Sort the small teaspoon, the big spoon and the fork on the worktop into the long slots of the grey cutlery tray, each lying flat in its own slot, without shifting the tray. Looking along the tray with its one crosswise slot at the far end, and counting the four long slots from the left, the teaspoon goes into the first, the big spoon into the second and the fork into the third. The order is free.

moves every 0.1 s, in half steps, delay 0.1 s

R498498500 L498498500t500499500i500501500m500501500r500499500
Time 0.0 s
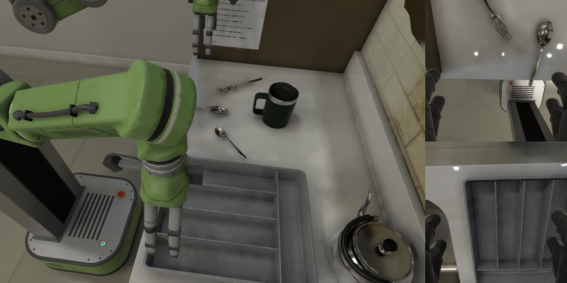C551 R484616302500600500512500599126t518426647i518574647m482574647r482426647e412574323 L497616442500600500488500401126t518574647i518426647m482426647r482574647e423577438

R494500489 L496502499t500494500i500506500m500506500r500494500
R488502474e500512488 L495506493t500488500i500512500m500512500r500488500e502502500
R478506453 L494510487500502502500t500489500i500512500m500512500r500488500
R474508435 L491514483501502504500t500491500i500511500m500511500r500489500
R469508422 L491518481501502504500t500494500i500511500m500511500r500489500
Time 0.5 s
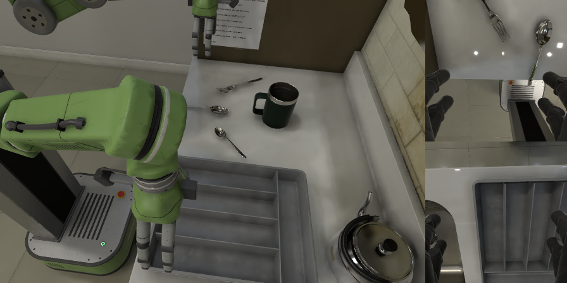C551 R481617293500600500512500599126t518426647i518574647m482574647r482426647e411576319 L496618440499600500487500401105t518561647i518440647m482440647r482560647e422577437

R466510416 L491522479501502504500t500495500i500511500m500511500r500489500
R466510414 L491522479t500495500i500511500m500511500r500489500
R466508414 L491520479501502504500t500493500i500511500m500511500r500489500
R467508420 L491520479t500492500i500511500m500511500r500489500
R470508424 L491522481501502504500t500492500i500511500m500511500r500489500
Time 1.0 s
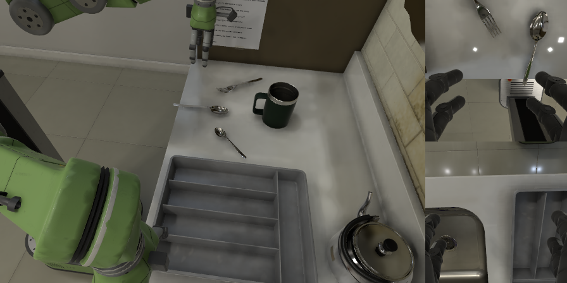C551 R472620270500600501512499599126t518426647i518574647m482574647r482426647e409577309 L494624434495600501485500401079t518551647i518456647m482456647r482544647e421580434

R476506437 L491524481501502504500t500491500i500512500m500512500r500488500
R481504454 L491522479501502504500t500491500i500512500m500512500r500488500
R486502474 L491522481501502504500t500491500i500512500m500512500r500488500
L491522481501502504500t500490500i500512500m500512500r500487500
L491522481501502504500t500488500i500512500m500512500r500488500
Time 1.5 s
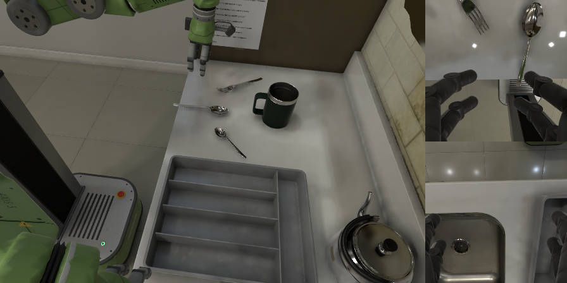C551 R468622258500600501512499599126t518426647i518574647m482574647r482426647e408577304 L492631428491600502483501401049t518538647i518473647m482473647r482527647e421582432

L491522483t500488500i500506500m500506500r500494500
R498498502 L491522483499502504500t500487500i500505500m500505500r500496500
L491522481499502504500t500498499i500504499m500504499r500496499
L493522481501502504500t500490497i500517494m500517494r500483494
L491522481501502504500t500496500i500501500m500501500r500499500
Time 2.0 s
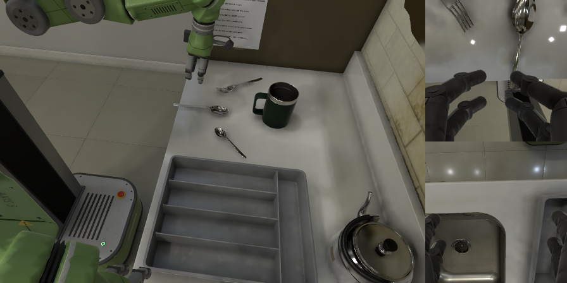C551 R468622259500600500512500599126t518426647i518574647m482574647r482426647e408577304 L490637423487599503482501402024t518524646i518484646m482484646r482516646e422585430

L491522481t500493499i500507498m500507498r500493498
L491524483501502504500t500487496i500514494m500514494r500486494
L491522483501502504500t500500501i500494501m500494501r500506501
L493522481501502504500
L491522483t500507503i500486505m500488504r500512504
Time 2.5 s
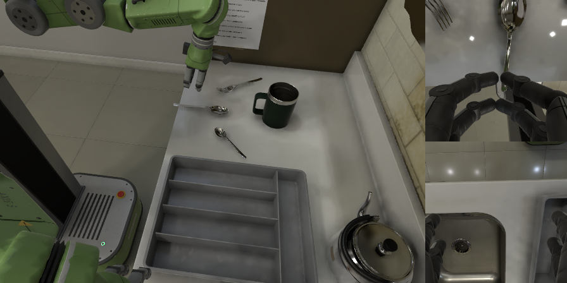C551 R468622259500600500512500599126t518426647i518574647m482574647r482426647e408577304 L488644417483599504480501402013t518516646i518487645m482487645r482513645e422587427

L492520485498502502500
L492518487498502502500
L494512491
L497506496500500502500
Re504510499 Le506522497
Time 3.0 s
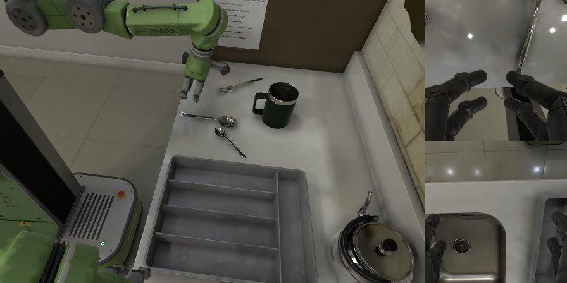C551 R468622258500600500512500599126t518426647i518574647m482574647r482426647e408577304 L487648414481598504479500402021t518519647i518481647m482481646r482519646e423588426

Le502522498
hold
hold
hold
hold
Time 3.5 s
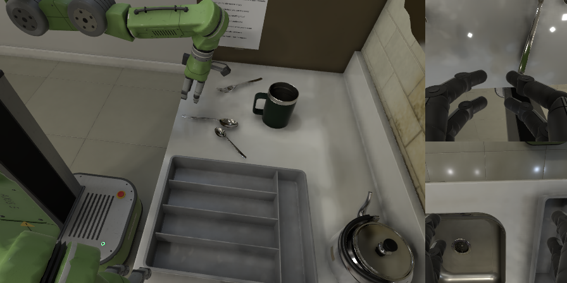C551 R468622258500600500512500599126t518426647i518574647m482574647r482426647e408578304 L487648414481598504479500402021t518519647i518481647m482481646r482519646e423591426

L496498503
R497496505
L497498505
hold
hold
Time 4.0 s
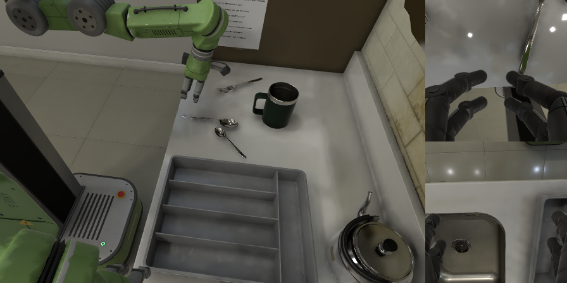C551 R468621259500600500512500599126t518426647i518574647m482574647r482426647e408578304 L487648414481598504479500402021t518519647i518481647m482481646r482519646e423590426

L498500498t500499500i500501500
L506502487500502498500t500497499i500504499m500503499r500497499
L514502473t500492497i500512496m500511496r500489496
L522504460500502500500t500498499i500504499m500503499r500497499
L525508453500504500500t500494498i500509497m500509497r500491497
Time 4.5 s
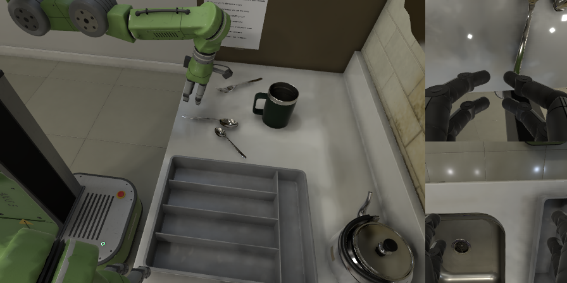C551 R468621259500600500512500599126t518426647i518574647m482574647r482426647e408578304 L490649409481598504478500403008t518513645i518489644m482488644r482512644e426590423

L525518455t500503502i500495502m500496502r500505502
L520530462500504498500m500496502r500504502
L509538480
L501538496
L496530503
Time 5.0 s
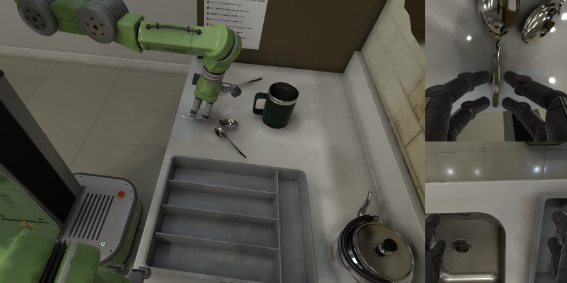C551 R468622259500600500512500599126t518426647i518574647m482574647r482426647e408578304 L495657400481598505475501403016t518516647i518484646m482484646r482516646e432592419

L496518503
L498510502
hold
hold
hold
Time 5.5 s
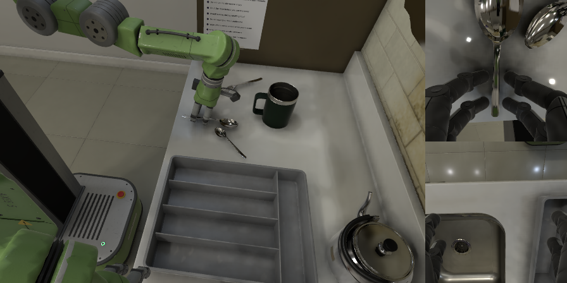C551 R468622259500600501512499599126t518426647i518574647m482574647r482426647e408578304 L495660400482598505475500403016t518516646i518484646m482484646r482516646e432593419

Lt500498500i500502500m500502500r500498500
Lt500495500i500504500m500504500r500496500e500510502
hold
Lt500495500i500504500m500504500r500496500
Lt500495500i500505500m500504500r500496500
Lt500495500m500504500r500496500
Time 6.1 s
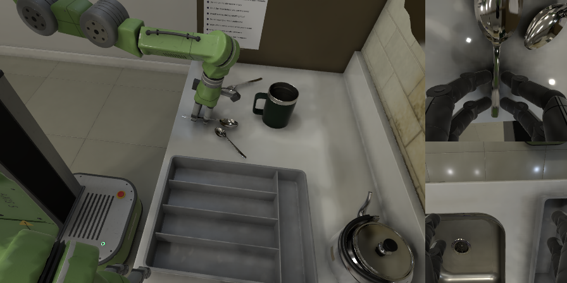C551 R468622259500600500512500599126t518426647i518574647m482574647r482426647e408578304 L495660400482598505475500403007t518511647i518488646m482488646r482512646e432594419

Lt500495500i500505500m500504500r500496500
Lt500500499i500500499m500504500r500495500
Li500500499m500504500
Lt500495498i500505498m500502499r500498499
L494500503i500506499m500503498r500497498
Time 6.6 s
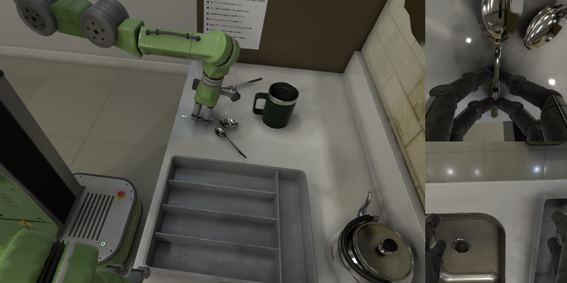C551 R468622259500600500512500599126t518426647i518574647m482574647r482426647e408578304 L495660400482598505475500403006t518511647i518489646m482493647r482507647e432594419

L494494503
L496486503
L498472502i500506498r500498499
L498462502e504486499
L498452502e504482499
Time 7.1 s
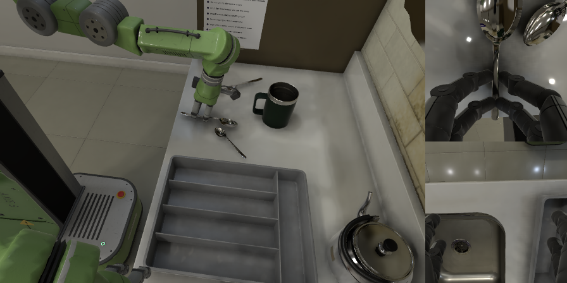C551 R468622259500600500512500599126t518426647i518574647m482574647r482426647e408578304 L495656400482598505475500403003t518509647i518489648m482493646r482507646e431592419

L496448503
L498452502
L498466502
L498480502
hold
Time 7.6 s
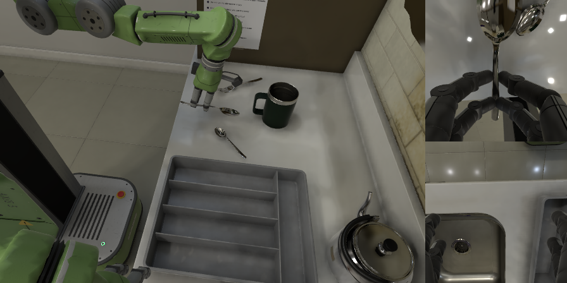C551 R468622259500600500512500599126t518426647i518574647m482574647r482426647e408578304 L495645400482598505475501403003t518509647i518489648m482493646r482507646e431586419

hold
L499492496496510499500
L502484488493522495500
L503478479493532493500
L504474473493542493500
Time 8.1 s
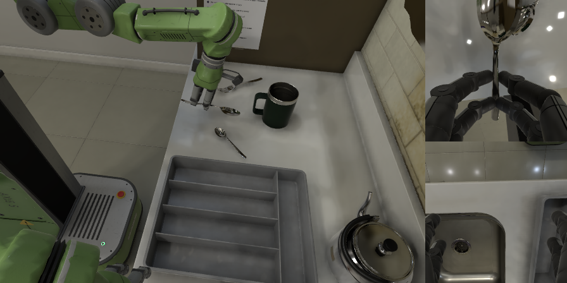C551 R468622259500600500512500599126t518426647i518574647m482574647r482426647e408578304 L495642398484599504465498407003t518509647i518489648m482493646r482507646e431586418

L507470465493550491500
L508472458492556489500
L509476454494562487500
L510478450494564487500i500507497
L510484448496564486500
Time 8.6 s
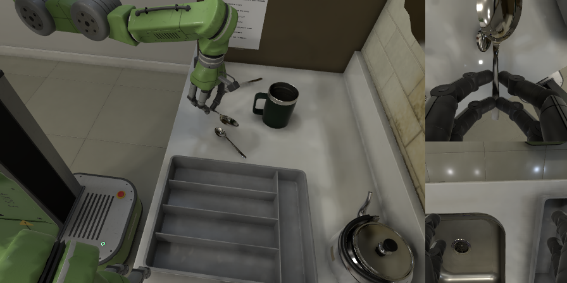C551 R468622259500600500512500599126t518426647i518574647m482574647r482426647e408578304 L498636387496600503423499437003t518509647i518489648m482493646r482507646e430588413

L512490447498562486500
L512496446498562486500
L512496446500564486500
L510498446502564486500
L512496446503562483500
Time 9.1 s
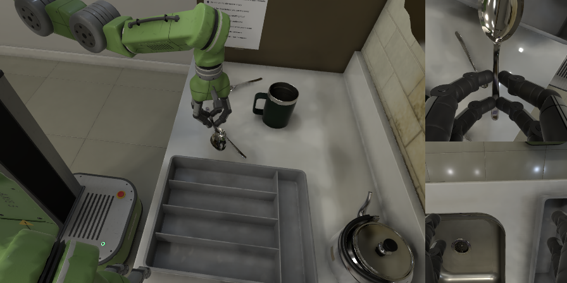C551 R468622259500600500512500599126t518426647i518574647m482574647r482426647e408578304 L503634371509600501401509492003t518509647i518490647m482493646r482507646e430592405

L512496446505562483500
L510496448508562485500
L510498448510562484500
L512498446511562482500
L512498446513562482500
